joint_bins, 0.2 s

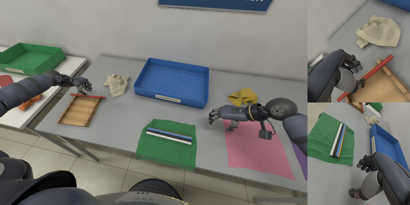R joints 21 59 -27 113 83 -69 -36, 442 -241 122, 0 0 -100, 38 92 0, 60, tips 15 9 124, 21 84 125, 4 84 125, -13 84 121, -28 87 109. L joints 53 70 -70 73 88 -35 -7, 574 516 69, 0 -1 -100, -99 10 0, 23, tips 15 -28 124, 21 -66 125, 4 -66 125, -13 -66 122, -27 -68 109. Torso joints 787. Base. Head 10 52. Camera 124 14 641, 60 11 -79, 17 -98 0

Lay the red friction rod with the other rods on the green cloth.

128 128 128 128 128 128 128 159 128 128 128 128 128 128 128 128 128 128 128 128 128 128 128 125 126 130 121 135 130 118 61 128 128 128 128 128 128 128 128 128 128 128 128 128 128 128 128 128 128 128 128 128
